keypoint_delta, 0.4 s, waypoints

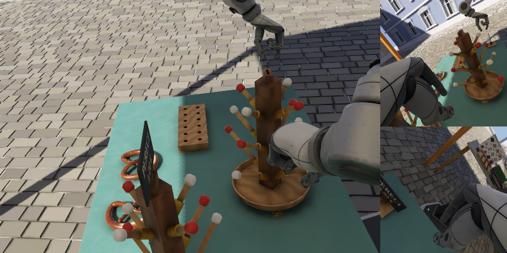R 201 554 1234, -5 96 -28, 98 10 18, 12, tips 15 31 134, 16 70 135, 7 47 80, -11 43 72. L 128 450 514, 0 96 30, 50 25 -83, 12, tips 15 -31 134, 16 -71 136, 7 -47 80, -11 -44 71. Base. Camera 772, -7 54 84, 99 13 0

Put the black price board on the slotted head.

R514608645518490471511483461t500500500i499500500m500500500r500500500 L500500501502501496497499503t500500500i500500500m500500500r500500500 B500500500
